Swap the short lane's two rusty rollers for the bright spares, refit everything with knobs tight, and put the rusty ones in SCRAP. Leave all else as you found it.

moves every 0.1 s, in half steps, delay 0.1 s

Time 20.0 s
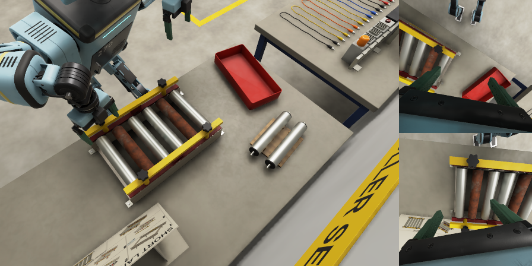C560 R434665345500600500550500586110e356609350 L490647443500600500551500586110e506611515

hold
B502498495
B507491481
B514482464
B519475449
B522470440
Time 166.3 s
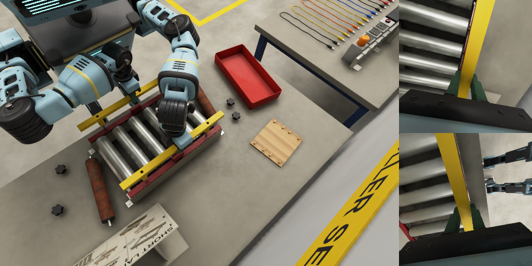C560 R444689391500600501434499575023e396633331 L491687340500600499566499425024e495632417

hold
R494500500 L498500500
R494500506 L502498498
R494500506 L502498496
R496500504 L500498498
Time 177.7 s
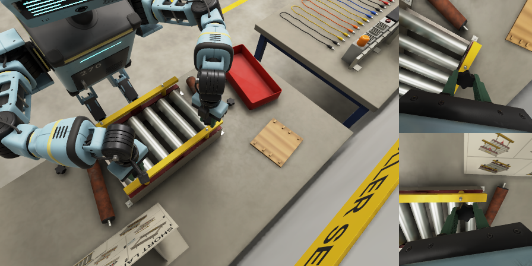C560 R462683315499600500448500414033e387639325 L518683364500600500582500443034e515629440

L500496500
R500502500500498498500
hold
R500500500
hold
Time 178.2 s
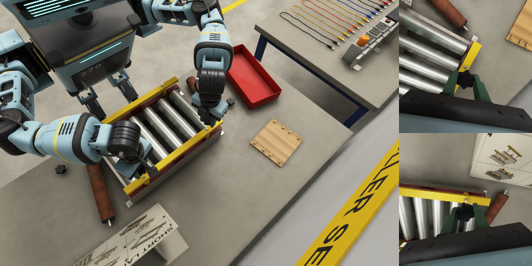C560 R464682315500600500453500412033e388638325 L518682364500600500582500443034e515629440

hold
R498516500 L500516500
R498534498 L500532500
R498540498500500502500 L500538500
R498536500 L500534500
R498528500 L500528500
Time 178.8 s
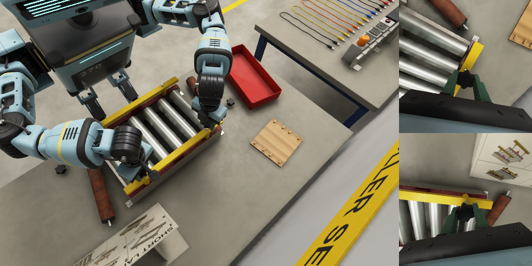C560 R463690315499600500453500412033e388642324 L518690364500600500582500443034e516632440

R498522500 L500522502
R500520500 L500520500
R500518500 L502518500
R500512500 L500512500
hold
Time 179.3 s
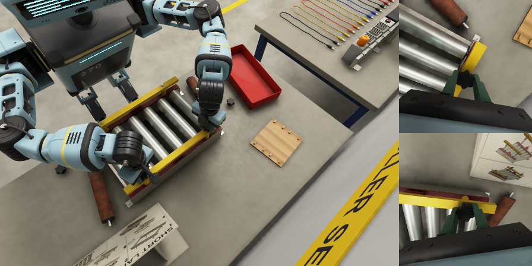C560 R463694315500600500453500412033e387645324 L518694364500600500582500443034e517634440

L500508500500500498500
hold
R500508500500508500500 L500508500500508498500
R500508500500548500500e500494500 L500508500500548498500
R500508498498592500500e496496500 L500508500500594498500
R500508498498614500500e498494500 L500508500500616498500
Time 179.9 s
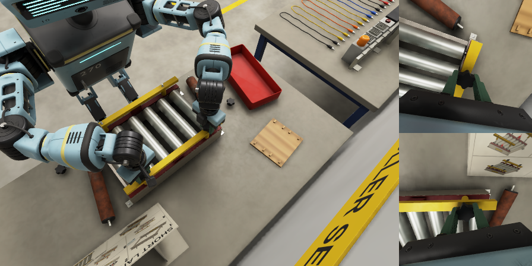C560 R463694315500600500425500433033e387644324 L518694364500600500557500418034e517635440

R500508498498620500500e498494500 L500510500500618498500
R498508498498620500500e498496498 L500510500500618498500
R498508498498618500500e498498498 L500510500502618498500
R498508498498618500500e498500498 L500510500502618498500
R498508498498620500500e498496500 L500510500502620498500
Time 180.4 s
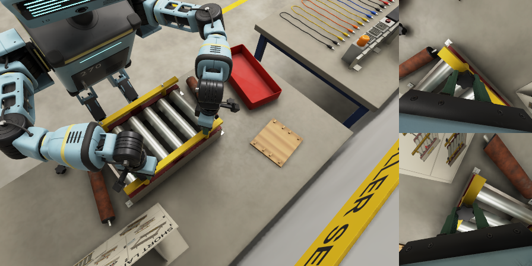C560 R463694315500600501404500527033e387642324 L518694364500600500463500407034e518637440

R498508498498618500500e498494500 L500510500502618498500
R498508498498618500500e498492500 L500510500502618498500
R498508498498620500500 L500510500502620498500
R496508498498618502500 L500510500500618498500
R496508498498618502500e498492502 L500510500500618498500
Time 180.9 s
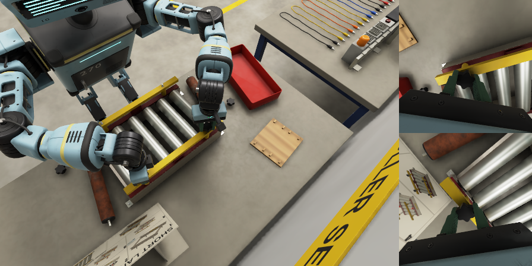C560 R464694315500600501492499600033e387641324 L518694364499600500400499503034e519640440

R496508498498618502500 L500510500500618496500e502506500
R496508500498620502500 L500510500500620496500
R496508500498620502500 L500510500500620498500
R496508500498618502500 L500510500500618498500
R496508500498618502500e500492502 L500510500500618498500
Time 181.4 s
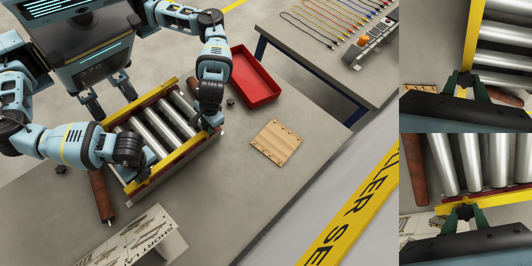C560 R464694315501600500580499560033e387639325 L518694364499600500449500586034e519642440

R496508500498618502500e500484504 L500510500500618498500
R498508500498620502500e502490504 L500510500500620498500
R498508500498618502500e502492504 L500510500500618498500
R498508500498618502500e502492504 L500510500500618498500
R498508500500618502500e502490504 L500510500500620498500
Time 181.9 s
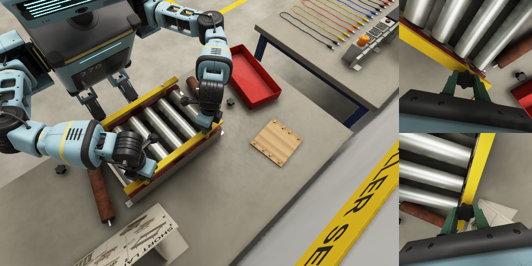C560 R463694315500600500584500446033e387635326 L518694364499600500562500578034e519644440

R498508500500610500500e502490502 L500510500500612498500
R498508500498570500500 L500510500500570498500
R498508500500526502500 L500510500500526498500
hold
hold
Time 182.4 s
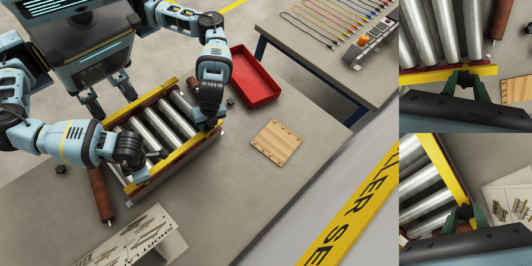C560 R463694315500600500545500411033e387634326 L518694364500600500593500536034e519644440

R498508500500500502519 L500510500500500498519
hold
hold
hold
R500498500500492500500 L500498500498492500500
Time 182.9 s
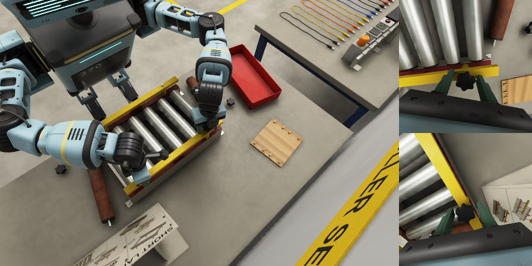C560 R463695315499600500545500411052e388634326 L518695364500600500593500535053e519645440

R502496500500452500500 L500494498498452500500
R500494500500410500500 L500492498500408500500
R500496500500390500500e498504498 L500494500500388500500
R500498500500384502500 L500498500498386500500
R500500500500384502500 L500500500498386500500e500490502
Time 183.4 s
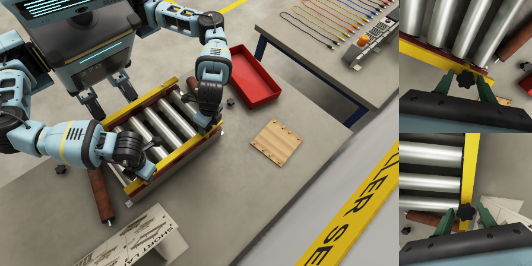C560 R463694315500600499595500469052e387636325 L518694364501600500541500591053e519644440

R500500500502384500500 L500500500500384500500
R500502500502386500500e500512496 L500500500500384500500
R500502500500384502500 L500502500498384500500
R500500500500384502500e500504500 L500500500498386500500
R500502500502384502500 L500500502498384502500
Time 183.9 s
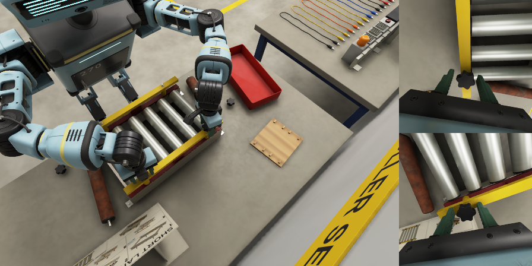C560 R463694315500600500571501570052e387639325 L518694364501600500438500578053e519642440

R500500500502386500500 L500500500498384500500
R500500500500386500500e500506498 L500500500498384500500e498486500
R500500500500384500500 L500500500498386500500
R500498500500384502500 L500500500500384500500
R500500500500386502500e502506500 L500500500500386500500
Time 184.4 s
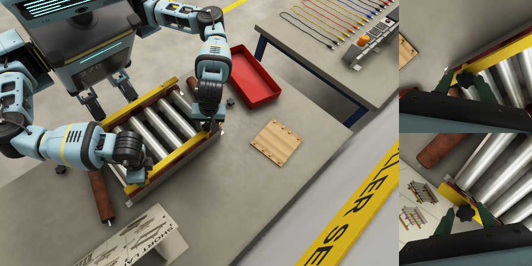C560 R463694315500600500470500596052e387641324 L518694364501600500402501481053e519639440

R500502500500384500500 L500500500498386500500
R500500500500384500500e500506498 L500500500498384500500
R500500500500384502500 L500500500498384502500
R502500500502386502500e502502500 L500500500498386500500
R500502500502384502500 L500502500500384500500
